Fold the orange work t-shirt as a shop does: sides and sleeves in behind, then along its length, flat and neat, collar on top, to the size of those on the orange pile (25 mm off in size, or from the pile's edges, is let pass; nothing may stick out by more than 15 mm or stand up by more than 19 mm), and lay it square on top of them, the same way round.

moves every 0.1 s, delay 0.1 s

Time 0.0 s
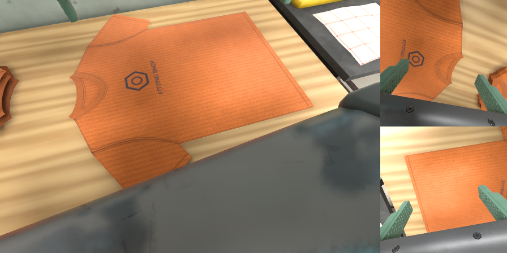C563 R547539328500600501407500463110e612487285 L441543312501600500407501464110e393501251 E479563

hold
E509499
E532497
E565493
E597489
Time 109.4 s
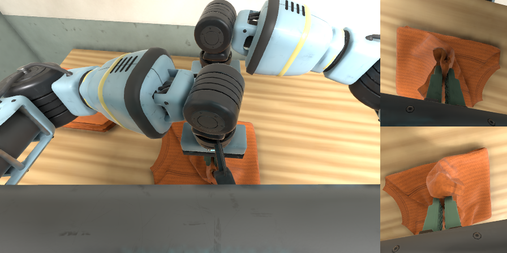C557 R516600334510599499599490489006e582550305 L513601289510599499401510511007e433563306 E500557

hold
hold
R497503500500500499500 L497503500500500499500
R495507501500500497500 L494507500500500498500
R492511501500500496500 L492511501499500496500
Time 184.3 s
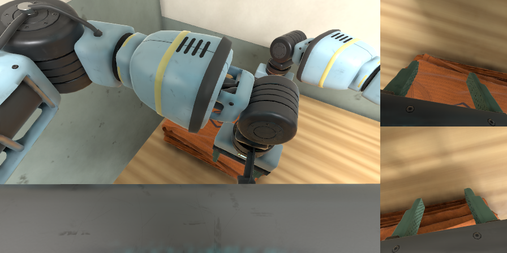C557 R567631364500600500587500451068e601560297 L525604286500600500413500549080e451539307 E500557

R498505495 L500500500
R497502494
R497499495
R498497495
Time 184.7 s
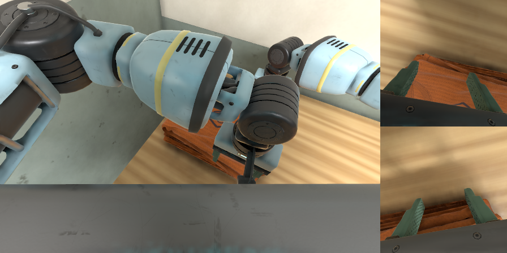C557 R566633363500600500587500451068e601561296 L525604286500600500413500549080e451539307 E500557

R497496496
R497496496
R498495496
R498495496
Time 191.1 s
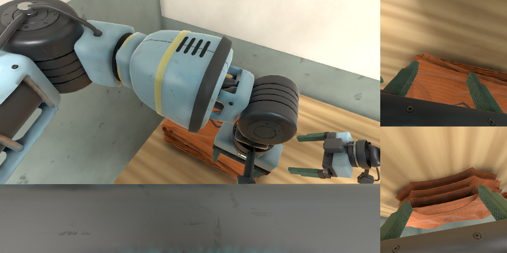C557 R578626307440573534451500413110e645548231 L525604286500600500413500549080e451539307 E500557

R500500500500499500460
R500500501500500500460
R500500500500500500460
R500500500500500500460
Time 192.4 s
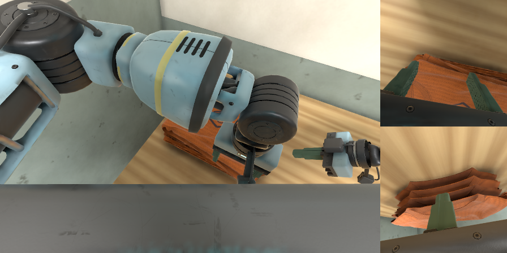C557 R578626307440573533451500413000e645548231 L525604286500600500413500549080e451539307 E500557

R497500508 L498500507500499500500 B494499496
R496500508500499500500 L497500507 B492499495
R497500508 L497500506501499500500 B492499496
R497500508500499500500 L497500506 B494499497
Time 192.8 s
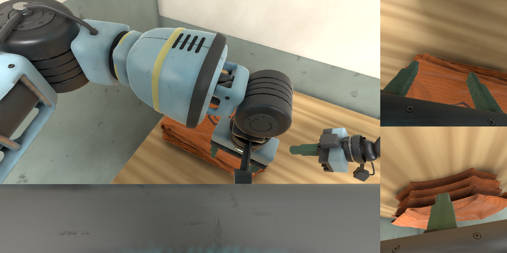C557 R577626310440573533452500412000e644549235 L524604289500600500412500548080e449539307 E500557

hold
hold
hold
hold
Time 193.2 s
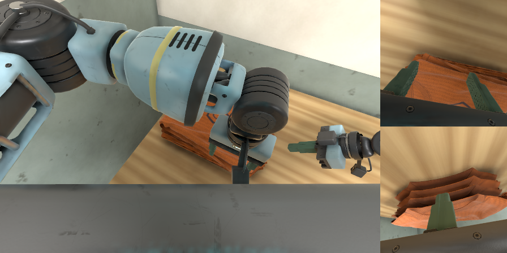C557 R576626312440573532453500412000e644550235 L524604290500600500412500547080e448539307 E500557

hold
hold
hold
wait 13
L500500500501502500500
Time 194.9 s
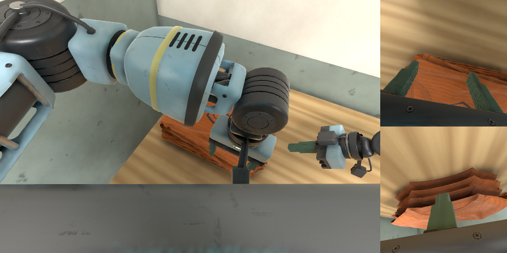C557 R576626312440573532453500412000e644550235 L524604290500600500412500548080e448539307 E500557

L500501500503503500500
L500501501504504501500
L500501501505505501500
L500501501506506501500
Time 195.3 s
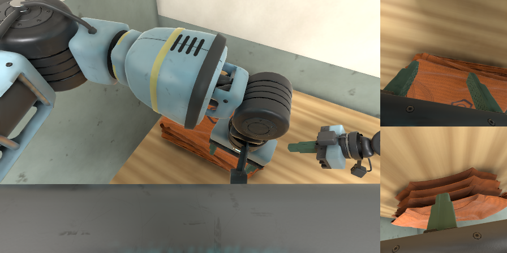C557 R576626312440573532453500412000e644550235 L524604291499600505415497552080e449539307 E500557

L500501501506507501500
L500501501507508501500
L500502501508509501500
L500502501509509502500
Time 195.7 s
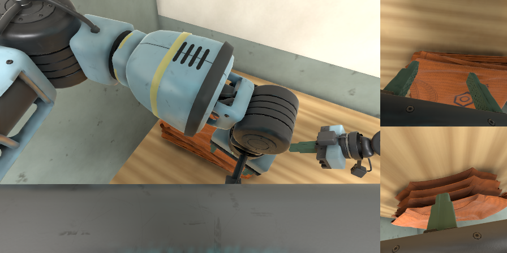C557 R576626312440573532453500412000e644550235 L524605291499599516421490561080e451536306 E500557

L500502502509510502500
L500502502510511502500
L500502501511512502500
L501501502512513502500
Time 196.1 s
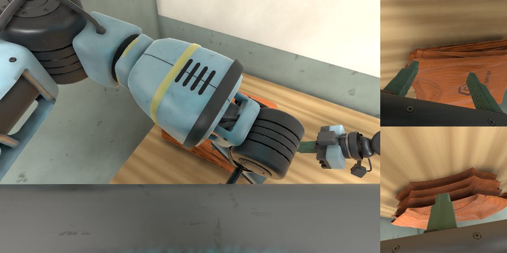C557 R576626312440573532453500412000e644550235 L524606292500595530432478570080e454534305 E500557

L501502502512513502500
L501502501512513502500e511488495
L501502501512514502500
L502502501512514502500
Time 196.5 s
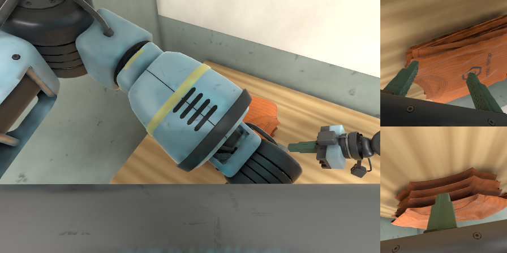C557 R576626312440573532453500412000e644550235 L524606292505588547448462577080e459530304 E500557

L502503501512513501500
L502503501512513501500e510499496
L501503501512513502500e505510500
L501503500512513503500e501521503
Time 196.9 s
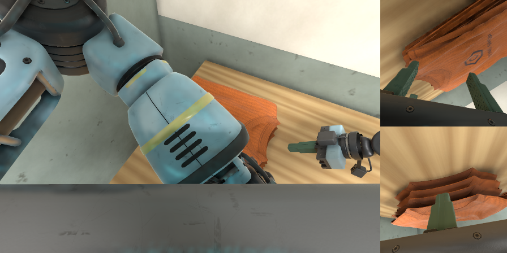C557 R576626312440573532453500412000e644550235 L525608293515578561465447577080e463527302 E500557

L502503500512513502500e502518502
L502503500512513502500e501515502
L503503499512514502500e502514501
L502503499512514502500e500514501
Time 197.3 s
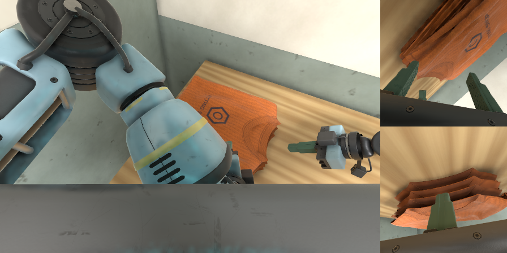C557 R576626312440573532453500412000e644550235 L526609293526566570483432571080e464535303 E500557

L502504499512513502500e497518502
L502504499512513501500e494521503
L502504499512513502500e493521503
L502504499512513502500e494517502
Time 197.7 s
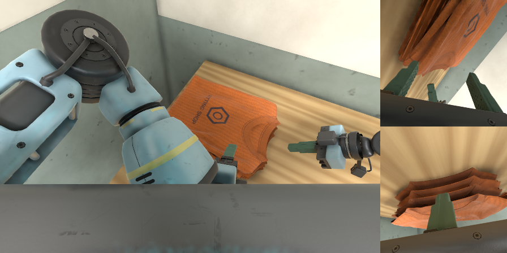C557 R576626312440573532453500412000e644550235 L527611292539554575498419559080e462542304 E500557

L503503499512513501500e495512501
L503504498511512501500e495511501
L502504498509511502500e494511501
L502503499508510502500e492511501
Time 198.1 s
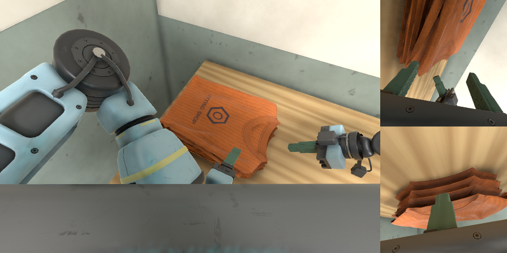C557 R576626312440573532453500412000e644550235 L528612292552541575510410543080e460549304 E500557

L502503499508509501500e491511501
L501503498508508501500e491511501
L501503498507507501500e490512501
L501502499506506501500e491509501
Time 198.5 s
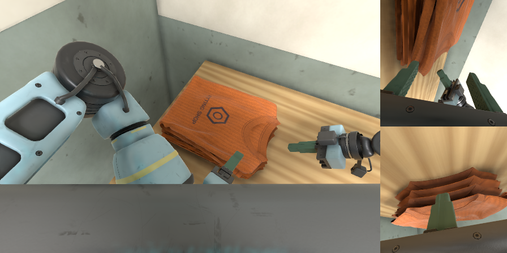C557 R576626312440573532453500412000e644550235 L529614291561534572517406530080e456554305 E500557

L501502499505506501500e493505501
L501502499504505501500e494505501
L501502499503503500500
L500501499501502500500e496503500
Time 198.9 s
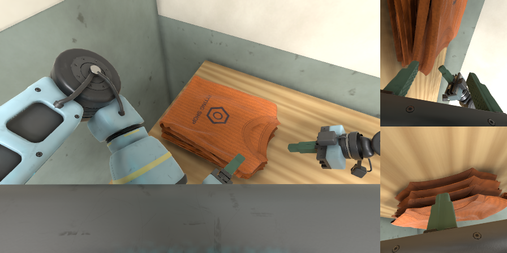C557 R576626312440573532453500412000e644550235 L529614290566529569520404521080e453557305 E500557

L500500499500501500500
L500500500
hold
L501500501
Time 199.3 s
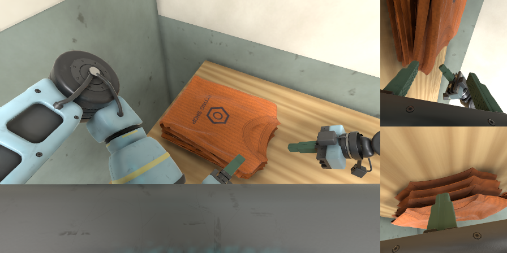C557 R576626312440573532453500412000e644550235 L529615290567529568520404521080e452558305 E500557

L504500503e498502500
L506500505e495505500
L507501506e494507500
L507502506e495508499
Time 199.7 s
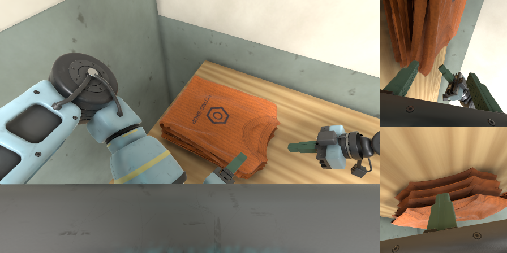C557 R576626312440573532453500412000e644550235 L531615292567529569520404521080e451559305 E500557

L506502505e495508499
L505503504e495508499
L505503503e495509499
L504504503e495510498
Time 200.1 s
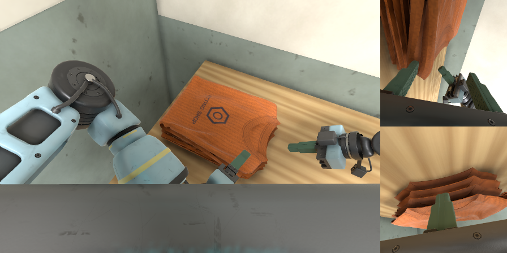C557 R576626312440573532453500412000e644550235 L534616294567529569520404521080e449562305 E500557

L503505503
L502505502
L503504502
L503501503
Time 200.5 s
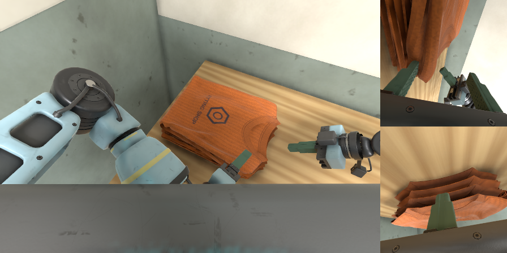C557 R576626312440573532453500412000e644550235 L535618295567529569520404521080e448565304 E500557

L503500504
L503499505
L503498506
L503497506
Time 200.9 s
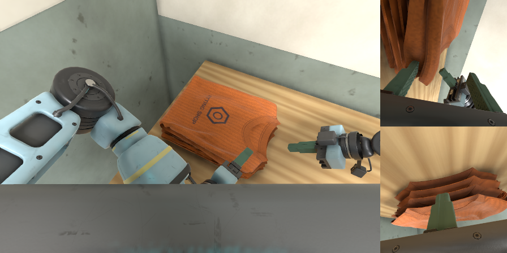C557 R576626312440573532453500412000e644550236 L536618297567529568520404521080e448565304 E500557

L503497506
L503496506
L502497504
hold
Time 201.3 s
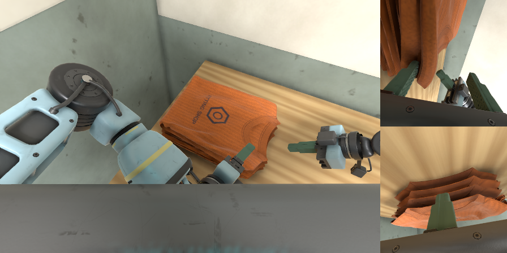C557 R576626312440573532453500412000e644550236 L538616299567529569520404521080e447563305 E500557

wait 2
L501499502
L502498505
L502498507
L502499506
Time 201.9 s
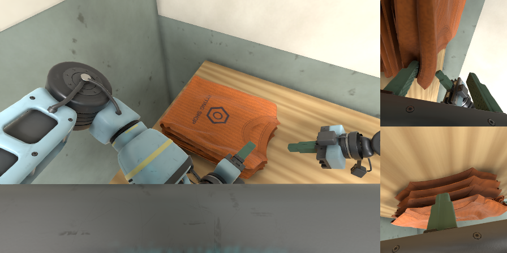C557 R576626312440573532453500412000e644550236 L538616301567529568520404521080e447563305 E500557

L502499506
L502499506
L501500506
L501500506e501495501
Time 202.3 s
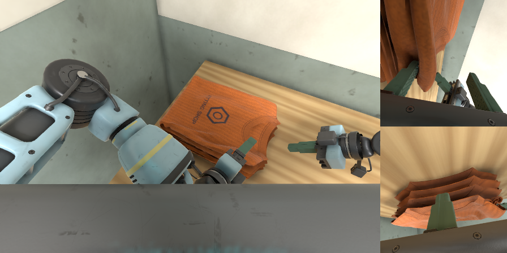C557 R576626312440573532453500412000e644550236 L539615303567529568520404521080e446562305 E500557

hold
hold
L500500500
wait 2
L499499499
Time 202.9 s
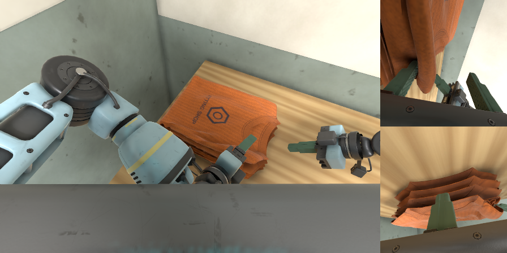C557 R576626312440573532453500412000e644550235 L539615305567529568520404521080e447560306 E500557

L498496497
L498495496
L498496495
L497498495
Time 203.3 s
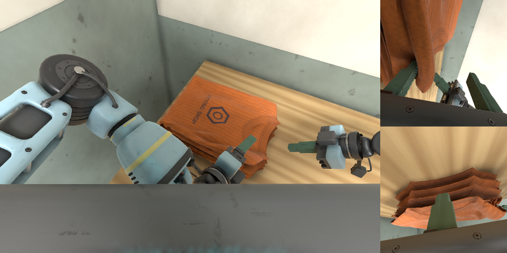C557 R576626312440573532453500412000e644550236 L538613304567529568520404521080e446560306 E500557

L497498495
L497499495
L497499495
L496499494
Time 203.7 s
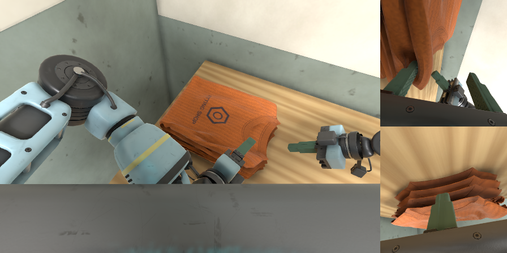C557 R576626312440573532453500412000e644550235 L537613301567529568520404521080e446560306 E500557

L496499494
L497500496
hold
hold
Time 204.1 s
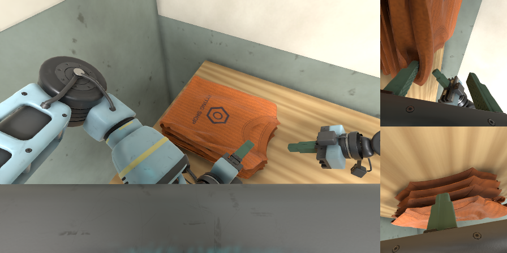C557 R576626312440573532453500412000e644550236 L536612299567529568520404521080e446561306 E500557

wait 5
L503500502
L506499504
L506499506
L505500506
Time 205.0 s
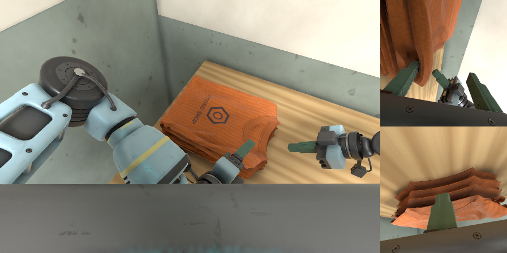C557 R576626312440573532453500412000e644550235 L537612300567529568520404521080e446561306 E500557

L505500506e504496500
L505499506
L505500506
L504501506
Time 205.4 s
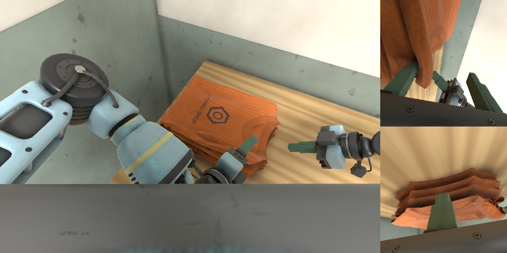C557 R576626312440573532453500412000e644550236 L539612303567529569520404520080e447559306 E500557

L503502506
L503502506
L503502504
L503503504
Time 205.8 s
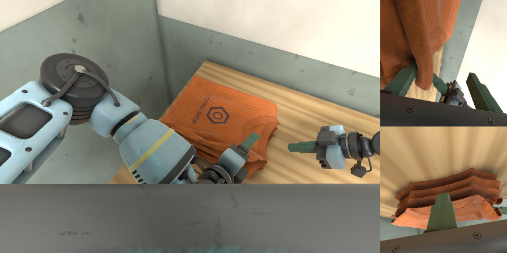C557 R576626312440573532453500412000e644550236 L541613306567529568520404521080e447559306 E500557

L502504504
L501504503
hold
hold
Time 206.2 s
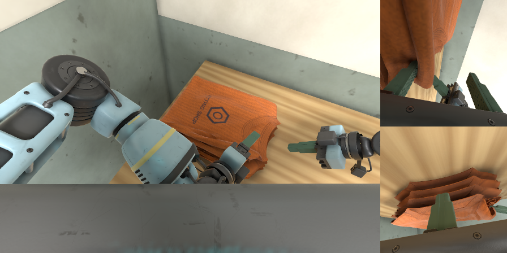C557 R576626312440573532453500412000e644550236 L542614307567529568520404521080e447560306 E500557

hold
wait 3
L500501500502500498500
L500501500503500497500
L500501499504500497500
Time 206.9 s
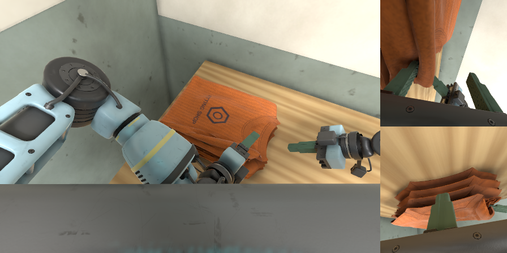C557 R576626312440573532453500412000e644550236 L542615307567526569518404519080e447561305 E500557

L499501499504500496500
L499501500503500496500
L500501500503500497500
L500501500
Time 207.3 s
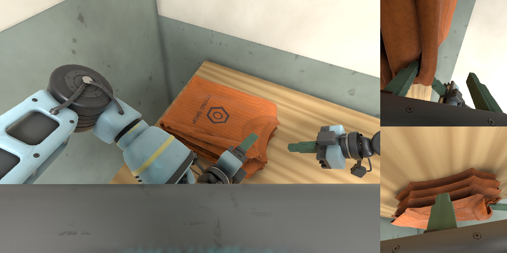C557 R576626312440573532453500412000e644550236 L541615307569519570513402514080e447564305 E500557

hold
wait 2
L500501501
L500503501e502499500
hold
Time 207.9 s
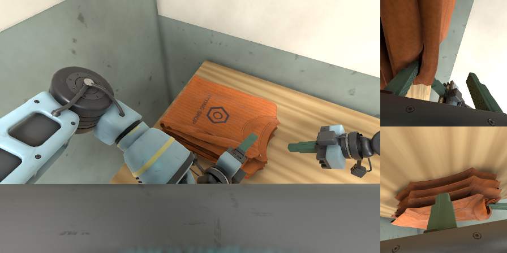C557 R576626312440573532453500412000e644550236 L541615307569518571512402513080e447565305 E500557

hold
hold
L501503500
L501504500
hold
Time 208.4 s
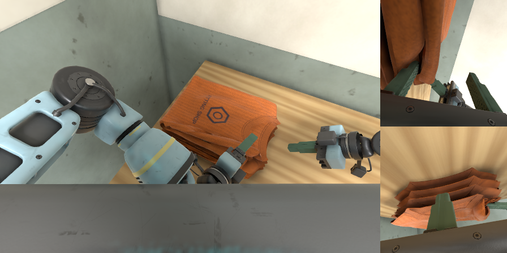C557 R576626312440573532453500412000e644550236 L541616307569517571512402512079e448565304 E500557

hold
hold
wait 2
L501500502497499503500
L502498503494497505497
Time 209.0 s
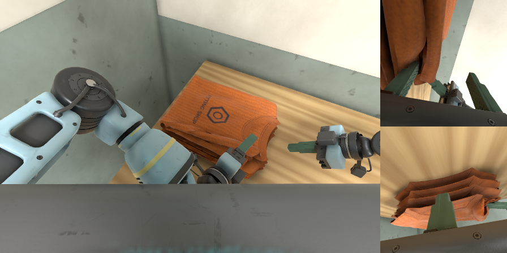C557 R576626312440573532453500412000e644550236 L541616307568518571513402513079e448565304 E500557

L502499503493496506500
L503500503492496506497
L503502503492495507500
L502503503491494508497
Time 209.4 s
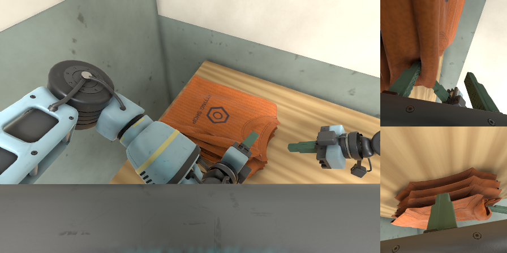C557 R576626312440573532453500412000e644550236 L542615308562532572521405524073e449562305 E500557

L502504504490494508500e508492500
L501504504490493508497e509492500
L501505504490493507500e508495499
L501505503490493506497
